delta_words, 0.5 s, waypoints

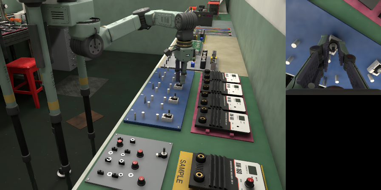R 169 406 965, 0 100 0, 24 0 -97, 16. Base. Camera 1264, 0 45 89, 100 0 0

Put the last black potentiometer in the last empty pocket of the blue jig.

R left 3 up 22 near 10 open 14 B500500500
